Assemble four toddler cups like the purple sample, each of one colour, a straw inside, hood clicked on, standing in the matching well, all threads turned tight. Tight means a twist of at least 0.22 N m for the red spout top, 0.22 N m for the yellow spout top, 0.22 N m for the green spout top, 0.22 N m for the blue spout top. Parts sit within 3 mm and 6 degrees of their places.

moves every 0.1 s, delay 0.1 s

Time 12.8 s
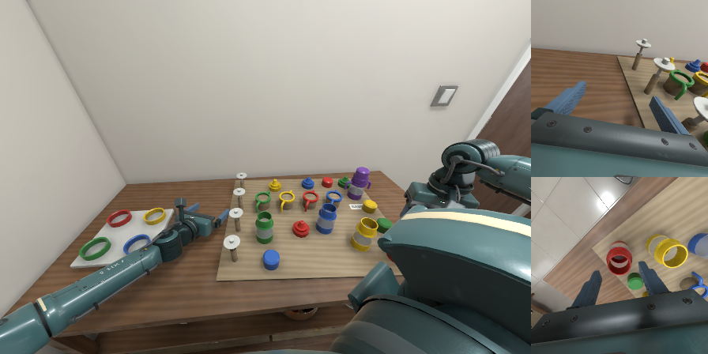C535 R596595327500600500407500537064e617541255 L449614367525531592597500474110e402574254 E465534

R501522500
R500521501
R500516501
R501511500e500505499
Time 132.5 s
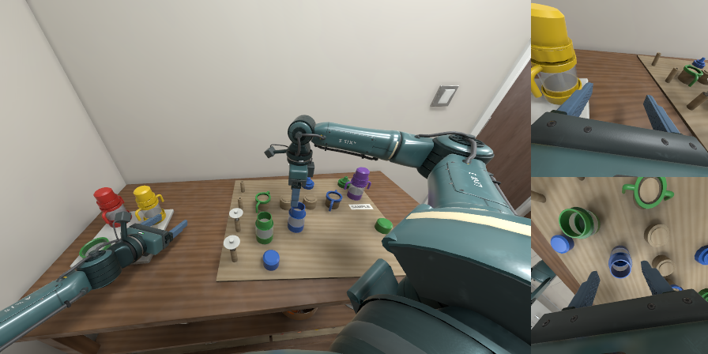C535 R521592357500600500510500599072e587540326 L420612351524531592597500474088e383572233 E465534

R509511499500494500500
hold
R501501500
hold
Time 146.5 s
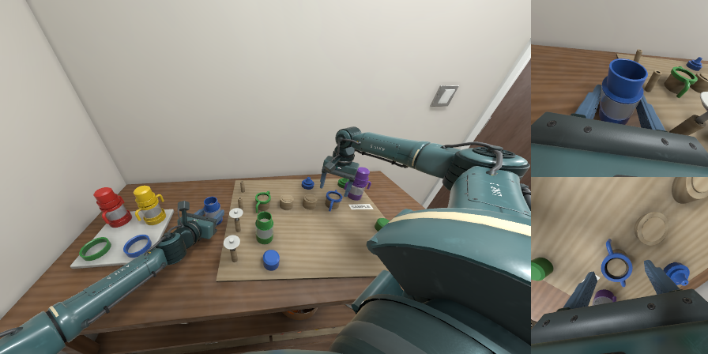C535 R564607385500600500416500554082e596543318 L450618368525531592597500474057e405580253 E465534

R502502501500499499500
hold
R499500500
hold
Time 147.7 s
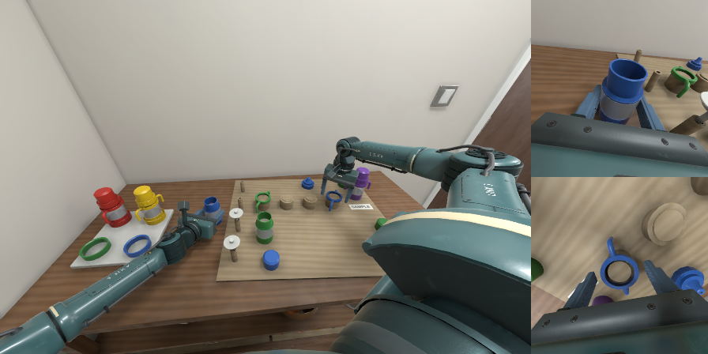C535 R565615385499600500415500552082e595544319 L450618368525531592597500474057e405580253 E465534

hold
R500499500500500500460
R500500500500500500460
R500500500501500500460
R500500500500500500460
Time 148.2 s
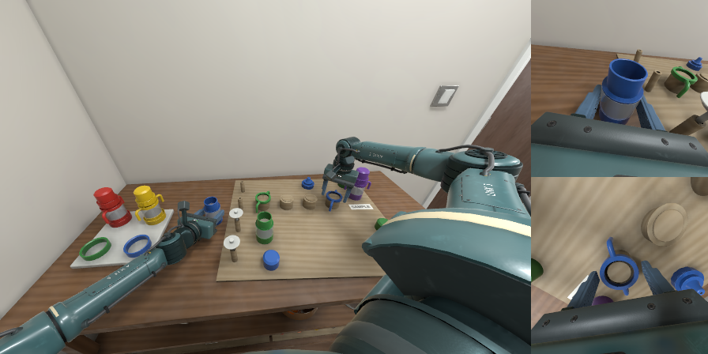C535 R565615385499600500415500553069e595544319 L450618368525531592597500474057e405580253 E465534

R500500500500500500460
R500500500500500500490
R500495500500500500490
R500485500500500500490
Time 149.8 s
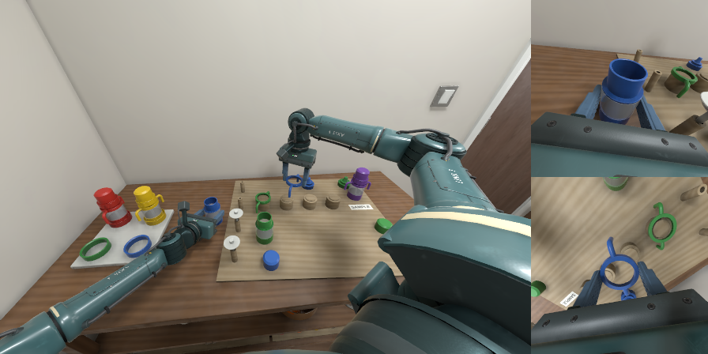C535 R519591377500600500412500547061e578541332 L450618368525531592597500474057e405580253 E465534

R447494491499498501500
R447494491500498500500
R447496491500498500500
R447497491500498501500
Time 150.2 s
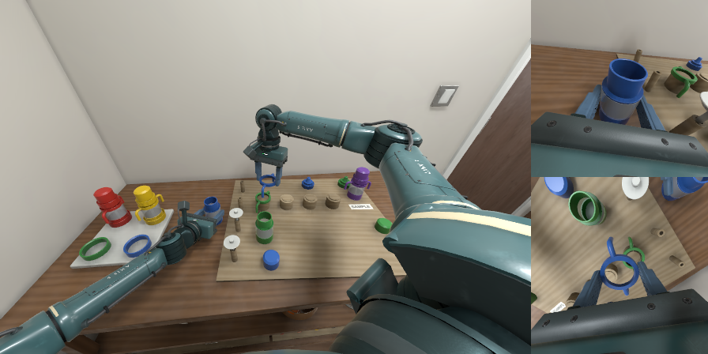C535 R496588373500600500410500544061e562539339 L450617368525531592597500474057e405580253 E465534

R447499490500497501500
R446501490
R447504491500498500500
R448508491500497500500
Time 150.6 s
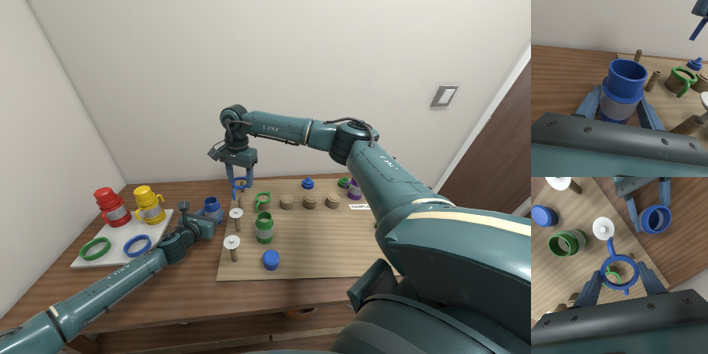C535 R473587369500600499409500541061e542538342 L450617368525531592597500474057e405580253 E465534

R453516492
R461524493501498501500
R473526495
R486521498
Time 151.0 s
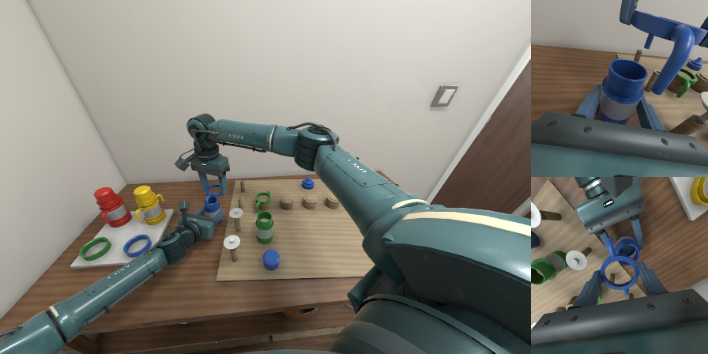C535 R452594366500600500407500538061e522541340 L450617368525531592597500474057e405580253 E465534

R495513500500500500500
hold
hold
hold
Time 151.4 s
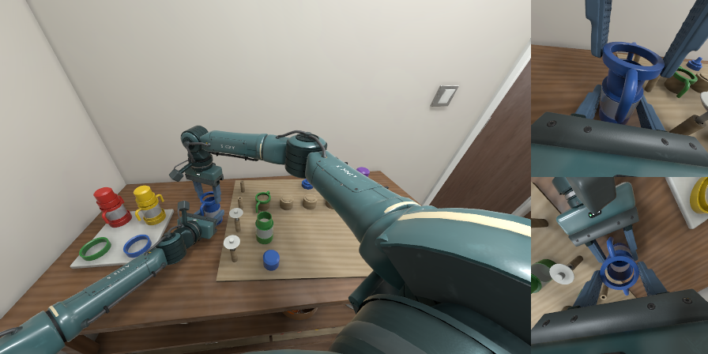C535 R448600365500600500407500537061e518544338 L450617368525531592597500474057e405580253 E465534

hold
R500500501
R501502502
R501504502
R501505501
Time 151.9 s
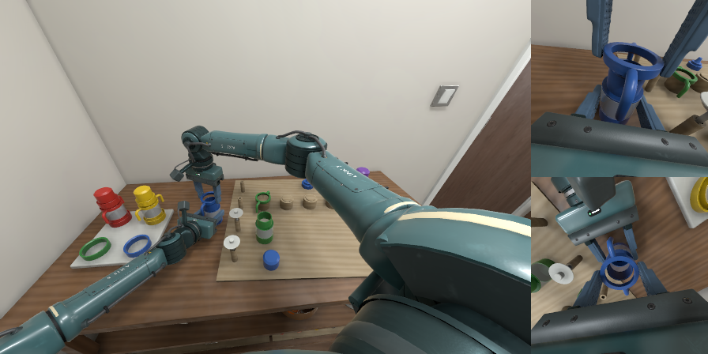C535 R449600366500600500407500537061e518544339 L450617368525531592597500474057e405580253 E465534

R500505500
R500505500
R500506500
R500506500
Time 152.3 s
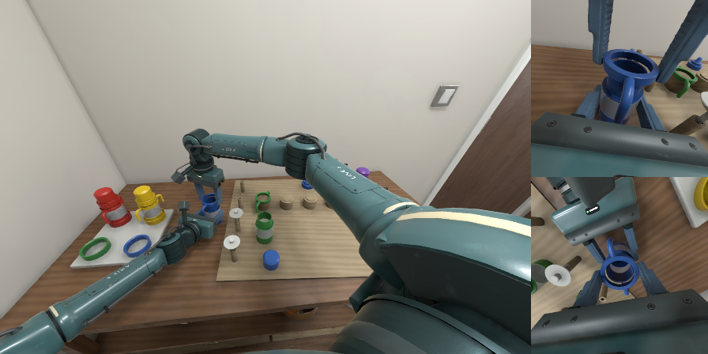C535 R449603366500600500407500537061e518545338 L450617368525531592597500474057e405580253 E465534

R500506500
R500506500
R500506500
R500505500
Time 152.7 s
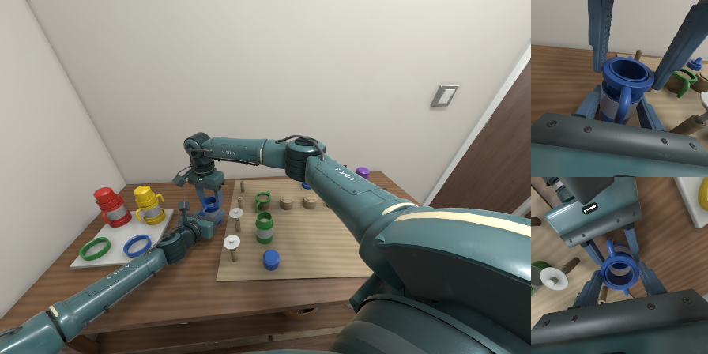C535 R449605366500600500407500537061e518546338 L450617368525531592597500474057e405580253 E465534

R500505500
R500505500
R500506500
R500506500
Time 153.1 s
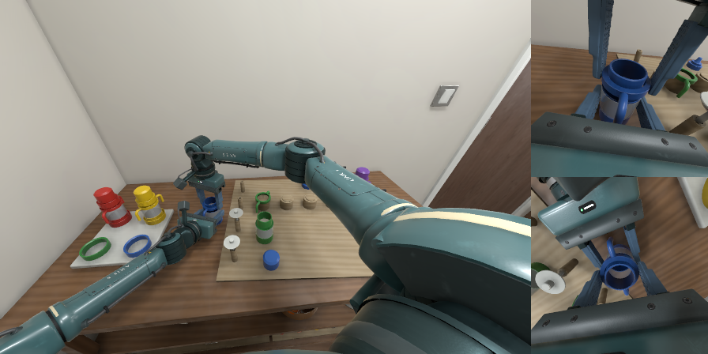C535 R449608366500600500407500537061e518547338 L450617368525531592597500474057e405580253 E465534

R500505500
R500503500
hold
hold
R500501500500500500516
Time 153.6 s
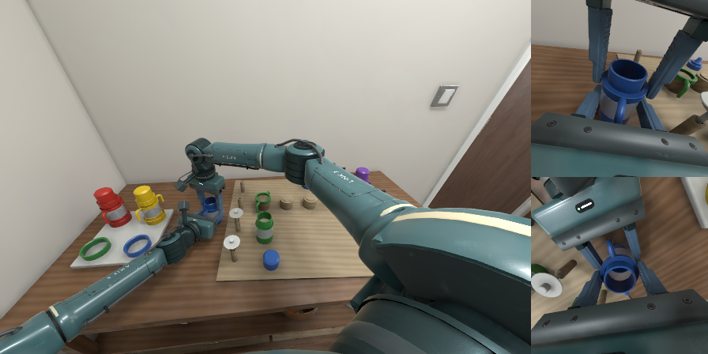C535 R449609366500600500407500537061e518548338 L450618368525531592597500474057e405580253 E465534

R500500500
hold
R500497500
R501491500
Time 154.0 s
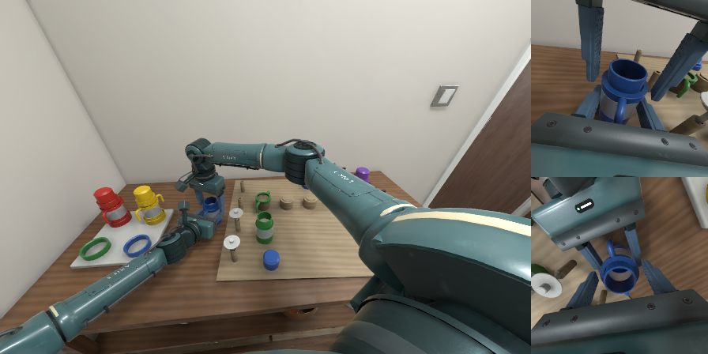C535 R449609366500600500407500537077e518548338 L450617368525531592597500474057e405580253 E465534

R503483498
R512473493
R522466489
R532470483
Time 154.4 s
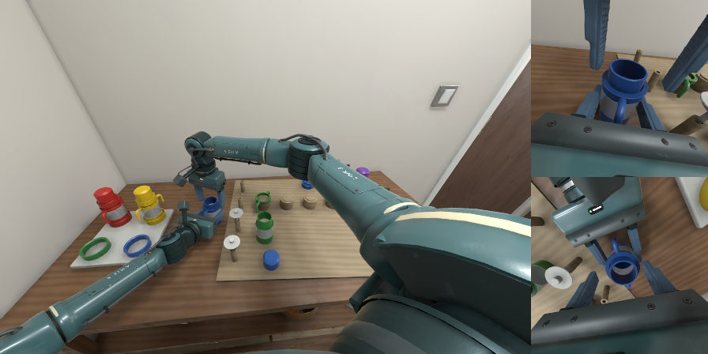C535 R451602365500600500407500537077e522545339 L450617368525531592597500474057e405580253 E465534

R538481479
R539494479
R536503481
R523510487
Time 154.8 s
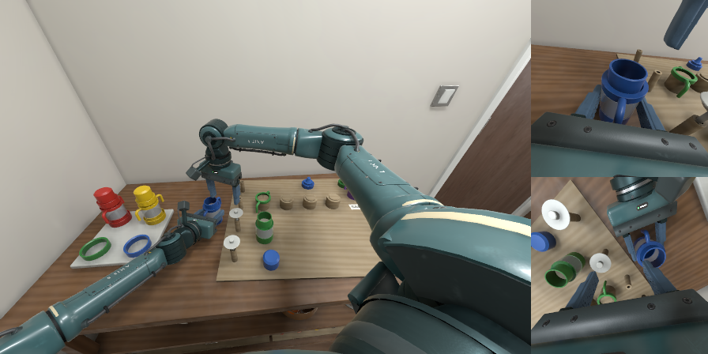C535 R466593357499600501407499537077e540541342 L450617368525531592597500474057e405580253 E465534

R510512494
R503509498
hold
hold
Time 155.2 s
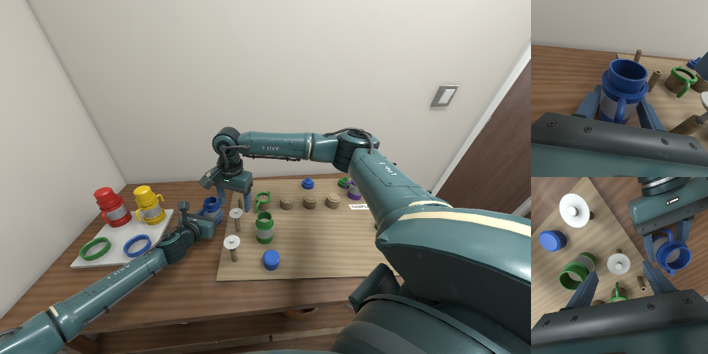C535 R473597353500600500407500537077e547543341 L450617368525531592597500474057e405580253 E465534

hold
R500506500500500499460e500498500
R500512500500500499460
R500514500500500500460
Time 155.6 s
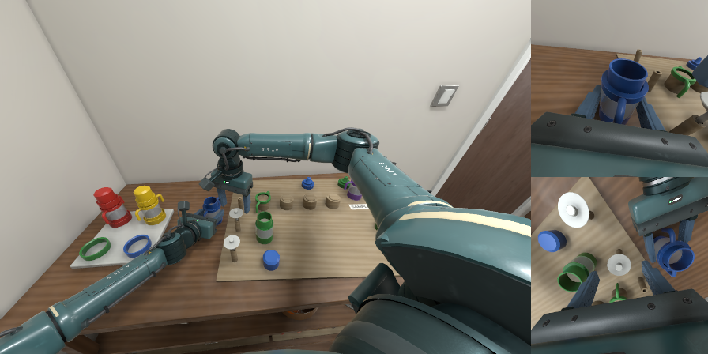C535 R473599353500600500407500537069e547543341 L450618368525531592597500474057e405580253 E465534

R500512499500500500463
hold
R500502500
hold
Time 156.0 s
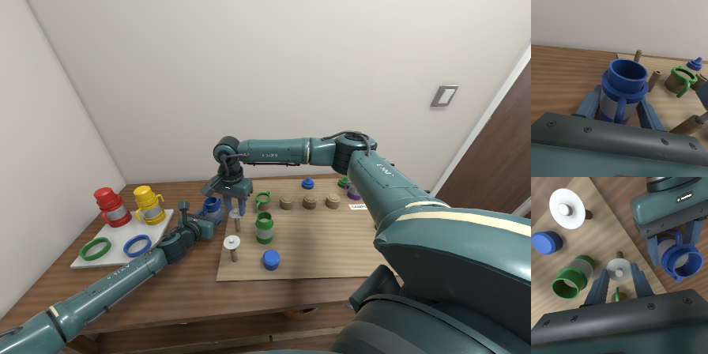C535 R473603353501600500407501537033e546545341 L450618368525531592597500474057e405580253 E465534

hold
R500500500500500500472
hold
hold
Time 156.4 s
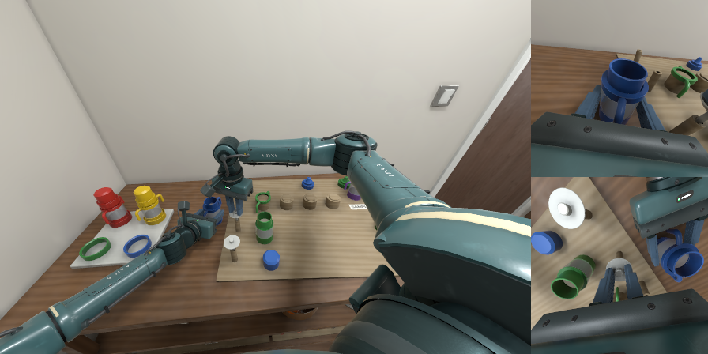C535 R473603353501600500407501537014e546545341 L450618368525531592597500474057e405580253 E465534

hold
R500498500
R500491500
R500481500
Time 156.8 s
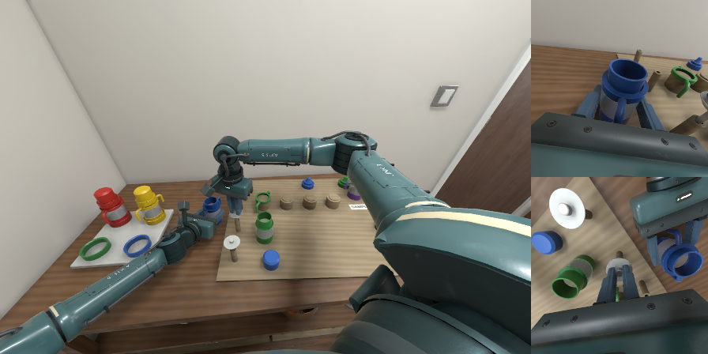C535 R473602353501600500407501537012e546545341 L450618368525531592597500474057e405580253 E465534

R500467500500500501500
R499456500
R493454503
R485458508
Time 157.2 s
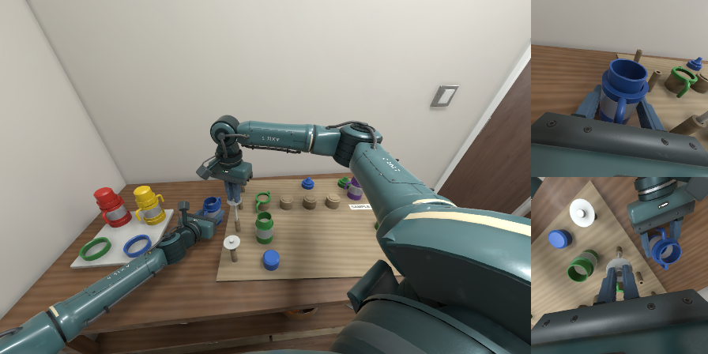C535 R472587353499600500407499537012e547539341 L450618368525531592597500474057e405580253 E465534

R473468515
R464479520
R459491523
R460503522501499500500
